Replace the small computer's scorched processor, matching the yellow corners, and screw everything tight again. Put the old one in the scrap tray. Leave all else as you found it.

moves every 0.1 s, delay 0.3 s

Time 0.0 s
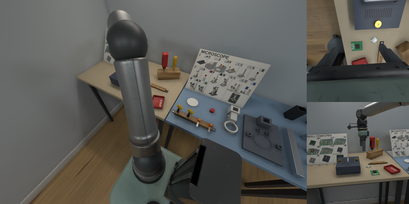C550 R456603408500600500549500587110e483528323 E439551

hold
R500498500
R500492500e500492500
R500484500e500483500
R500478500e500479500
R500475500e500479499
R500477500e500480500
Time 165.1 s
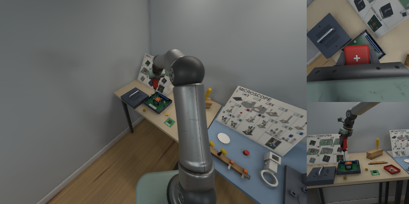C546 R504625433491590543598500521042e523542323 E495546

R504512503
R500514500
R500513500
R500513500
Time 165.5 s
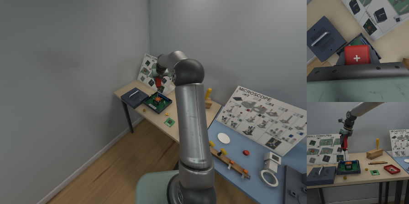C546 R509628439490590543598500522042e526546328 E495546

R500514501
hold
hold
hold
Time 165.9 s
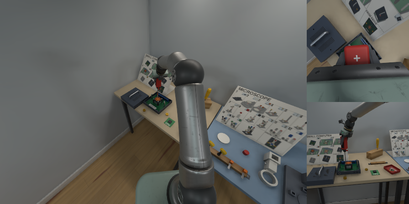C546 R509629439490590543598500522042e526547329 E495546

hold
hold
hold
hold
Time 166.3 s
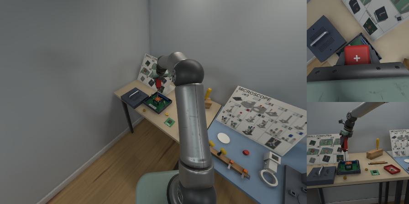C546 R509629439490590543598500522042e526547330 E495546

hold
hold
hold
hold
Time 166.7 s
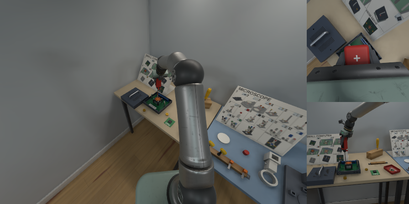C546 R509629439490590543598500522042e526547330 E495546

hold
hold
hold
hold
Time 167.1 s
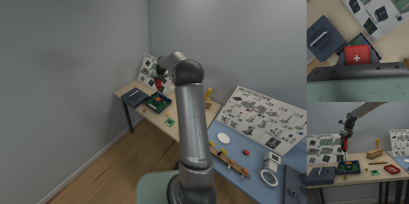C546 R509629439490590543598500522042e526547330 E495546

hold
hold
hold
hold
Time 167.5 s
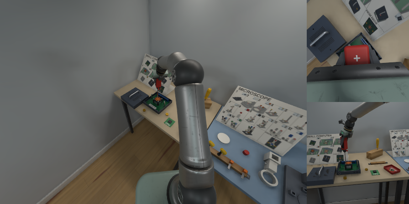C546 R509629439490590543598500522042e526547330 E495546

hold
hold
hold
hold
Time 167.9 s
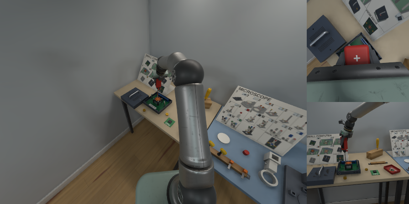C546 R509629439490590543598500522042e526547330 E495546

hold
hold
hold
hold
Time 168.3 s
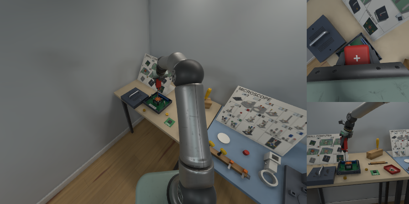C546 R509630439490590543597500523042e526547330 E495546

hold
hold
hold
R500498501500501500500
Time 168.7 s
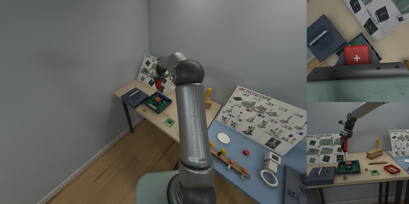C546 R509630439490590543597500524042e527547330 E495546

R500489500500499500500
R500484496500499500500
R501483489500499500500
R501494477500499500500
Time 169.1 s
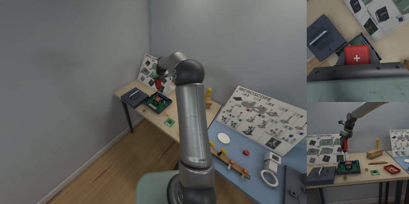C546 R509630438489590542597500525042e527547329 E495546

R502499468
R501499465
R501501471
R501507482
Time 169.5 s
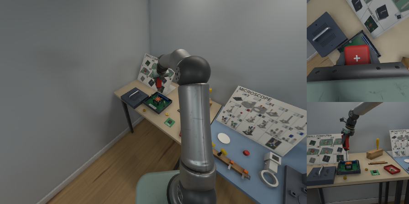C546 R509625432489590543597500526042e528542324 E495546

R500512492
R500515498
R500514499
R501513500
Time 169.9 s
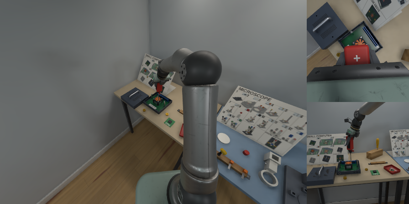C546 R509627421489590543597500526042e529535316 E495546

hold
hold
hold
hold
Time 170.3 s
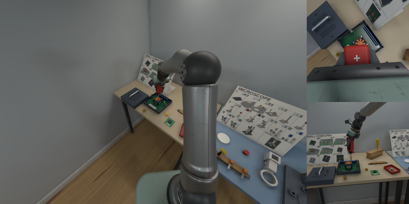C546 R509629421488589543597500526042e529536317 E495546

R500513501
hold
hold
hold
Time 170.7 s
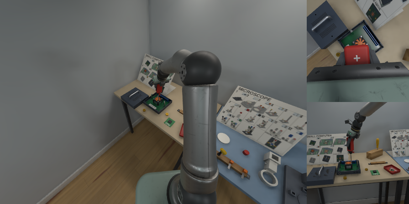C546 R509629421488590543597500526042e529536317 E495546

hold
hold
hold
hold
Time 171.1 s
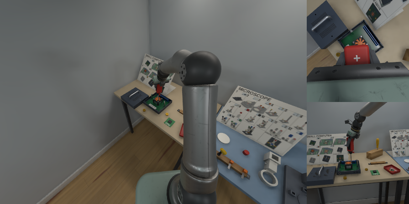C546 R509629421488590543597500526042e529536317 E495546

hold
hold
hold
hold
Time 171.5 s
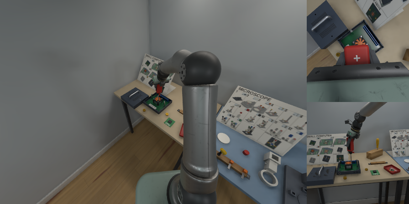C546 R509629421488590543597500526042e529536317 E495546

hold
hold
hold
hold
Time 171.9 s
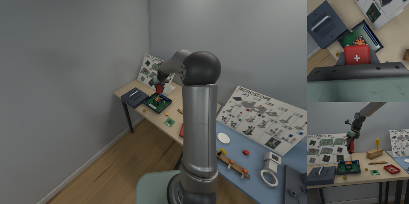C546 R509629421488590543597500526042e529536317 E495546

hold
hold
hold
hold
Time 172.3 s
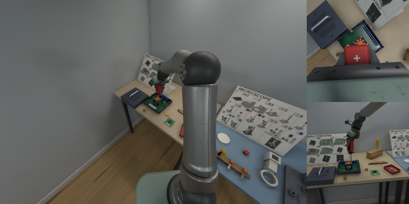C546 R509629421488590543597500526042e529536317 E495546

R500509500499500499490
R501509500499500500490
R501509500499500500490
hold
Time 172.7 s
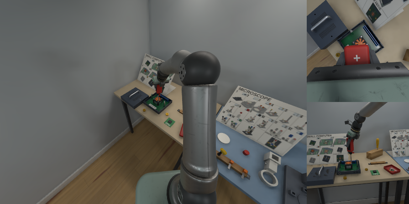C546 R509630421489589543597500526041e529536317 E495546

hold
hold
hold
hold
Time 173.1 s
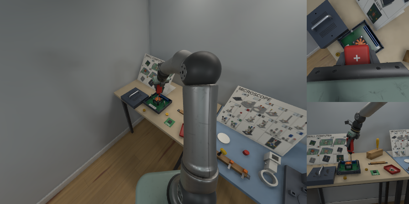C546 R509630421487589543596500528042e529536317 E495546

hold
R500500501499501500500
R500491501499500500500
R500485501499499500500
R500480500
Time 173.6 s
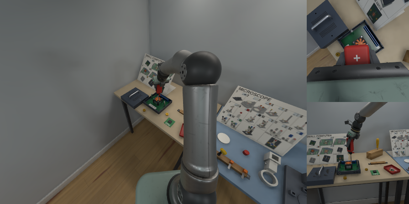C546 R509630421487589543596500528042e529536317 E495546

R500490499500499500500
hold
R500499500
hold
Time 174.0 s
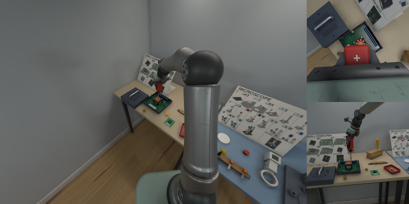C546 R509625421487590542596500529042e530535315 E495546

hold
R495501491500489500500
R490504480500477500500
R486506470500466500500
R481509462500456500500
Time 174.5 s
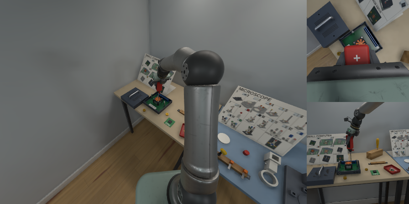C546 R509625421486590542595500532042e530535315 E495546

R480509457500452501500
R480509455500451501500
R480509455500450501500
R481510454500449501500
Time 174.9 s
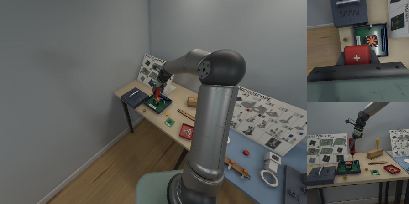C546 R501628407466590528563500578042e540534313 E495546

R483510454499449500500
R484510456499450500500
R487512462499451501500
R491516468500454501500
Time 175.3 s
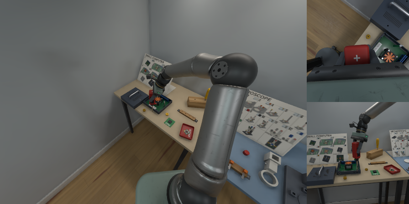C546 R494632390455590501502499600042e550536315 E495546

R493524475500470500500
R494533481500487499500
R497542489
R499548496
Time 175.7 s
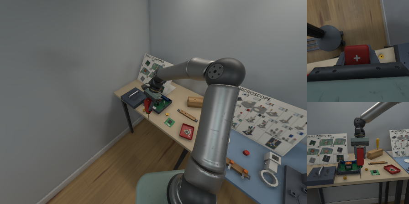C546 R488639372467589469430499571042e551543323 E495546

R500548499
R500544500500500500500
R500533501
R501522501
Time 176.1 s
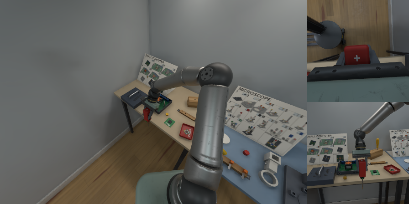C546 R487658368470589467426500567042e551550330 E495546

R504512503
R506507506
R507503508
R507500508
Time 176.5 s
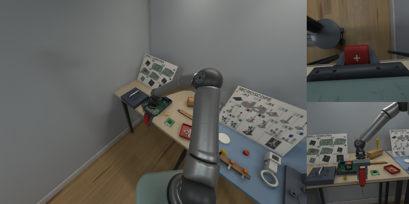C546 R487671368470589467426500567042e550559338 E495546

hold
R502498502
hold
hold
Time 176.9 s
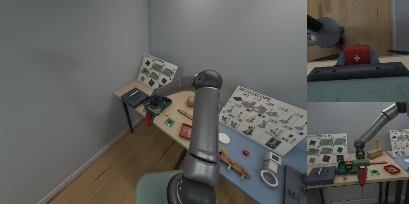C546 R490673371470589467426500567042e552561339 E495546

R495497494
R490493489
R491483491
R496473496
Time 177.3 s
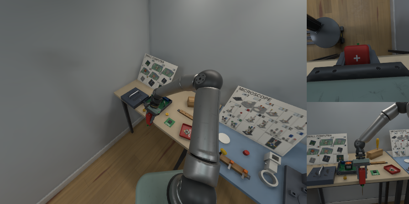C546 R490673371470589467426500567042e552561339 E495546

R500461499
R500451500
R501446500
R502447501
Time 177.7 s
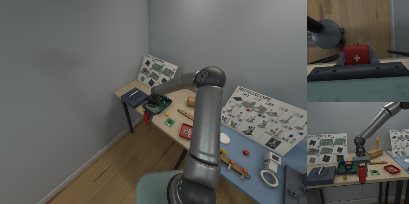C546 R487664368470590467426500567042e551556335 E495546

R508454504
R516464509499503500500
R525475516499517500500
R532484521500532501500
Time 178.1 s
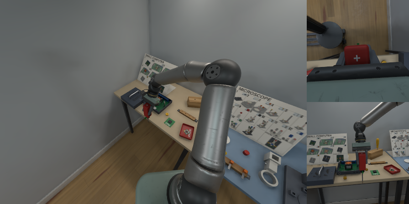C546 R487641368470590467426500567042e551545325 E495546

R540491525500537501500
R546494528500536500500
R548495529500535499500
R548495529500535499500
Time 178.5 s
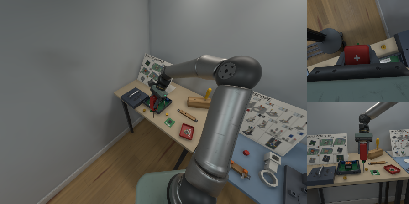C546 R500632376460589478452500588042e555539316 E495546

R549495529500535500500
R550495529500534500500
R550495528500534500500
R550495528500535499500
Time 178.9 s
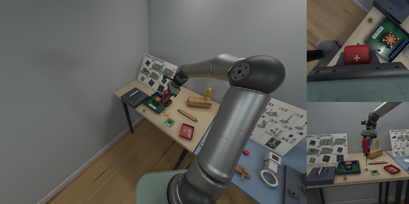C546 R521630388455589501504501600042e560535309 E495546

R551494529500535499500
R551494528501534500500
R551495528501535500500
R551495527500535499500
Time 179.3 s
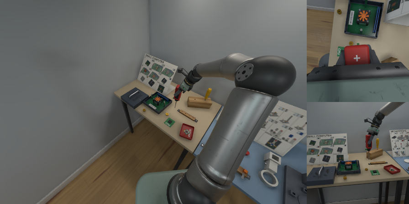C546 R543628401462590524555501584042e562534306 E495546

R551494527500534499500
R551495526500534500500
R550495525500533500500
R545495522500530499500
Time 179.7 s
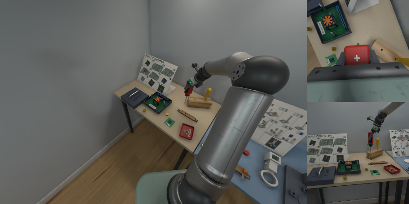C546 R566626413480589540590500544042e561535308 E495546

R533496516500523499500
R521497511500515499500
R510498505500507499500
hold
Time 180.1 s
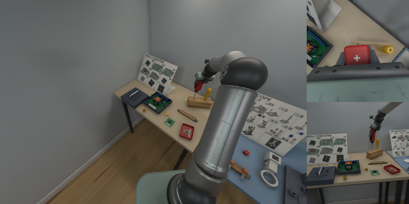C546 R587624423501589545600500498042e559539316 E495546

hold
hold
hold
R500509500
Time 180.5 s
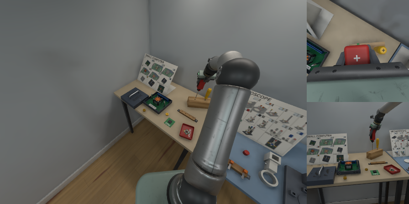C546 R591623425506589545599500488042e558541319 E495546

R500519500500500501500
R501525500
R500526500
R499527500
R500525500
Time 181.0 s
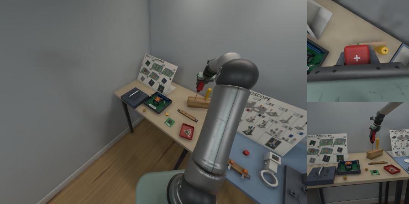C546 R591628425505589544599500488042e558543320 E495546

R500518499
R500511499
R500505499
hold
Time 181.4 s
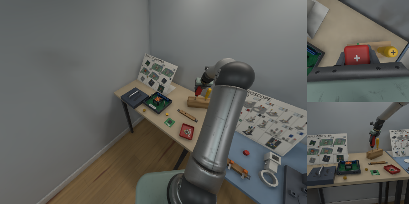C546 R591640425505589544599500488042e560546323 E495546

hold
R500500500500500500524
hold
hold
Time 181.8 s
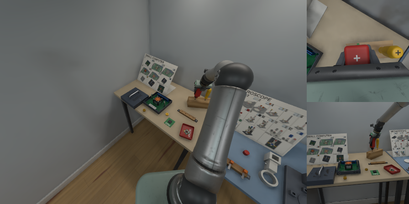C546 R591643425505589545599500488042e561547324 E495546

hold
hold
hold
R499490495
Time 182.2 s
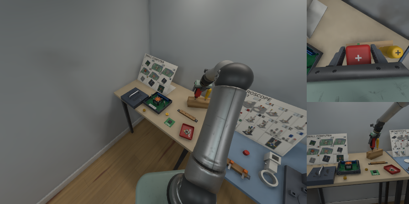C546 R591643425505589545599500488066e561547324 E495546

R499477488
R498464482
R497459480
R493462481
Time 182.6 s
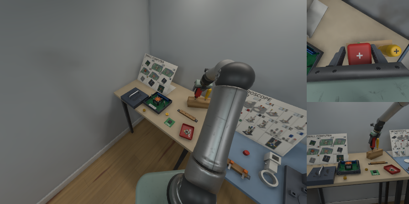C546 R591640423505589545599500488066e561546323 E495546

R488469485499500500474
R479481492498502501500
R470493499497504502500
R460504505497505502500
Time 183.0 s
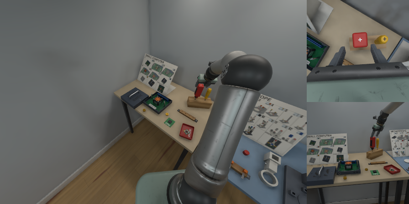C546 R589623415505589545599500488066e557536313 E495546

R454511509496506503500
R450515511496507503500
R450516512497507503500
R449515512497506503500
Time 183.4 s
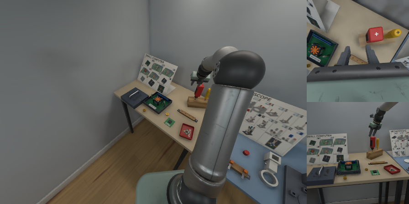C546 R577621415505591542599502483040e549533311 E495546

R450515511496506503500
R450516511497506503500
R450515511497506503500
R450514512497506504500
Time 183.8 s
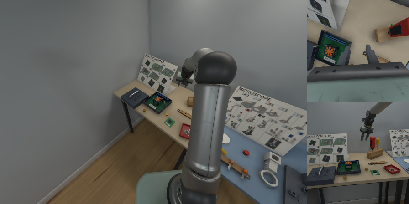C546 R555627420505593536596506473040e539536317 E495546

R449516512497506504500
R449516511497506503500
R449515511497506503500
R450515512498506504500
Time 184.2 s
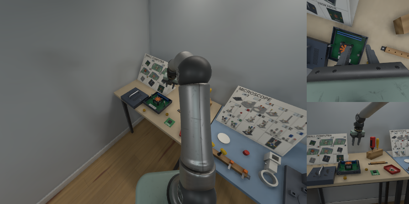C546 R530635426503595530592509462040e529542324 E495546

R450515512498506504500
R449515511498506504500
R449515511498506504500
R450515512498506504500
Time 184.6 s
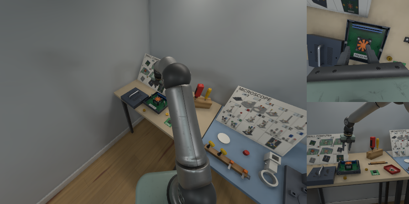C546 R507642431501597526588512453040e518551331 E495546

R449515512498506505500
R449515512498506505500
R450515512499506504500
R452515511499506504500
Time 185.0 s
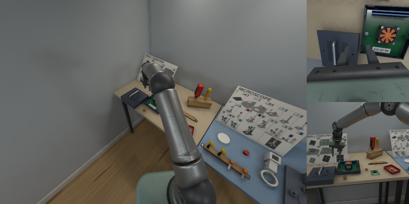C546 R485648437497597523582515444040e507563338 E495546

R456513510499505504500
R467509508500504503500
R479506506501503503500
R490502503501501502500
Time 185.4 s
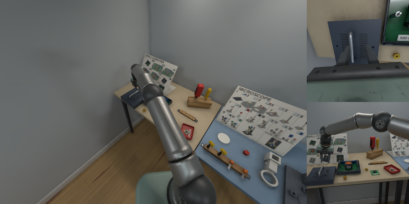C546 R463655442493598520575519437040e498583344 E495546

hold
hold
hold
hold
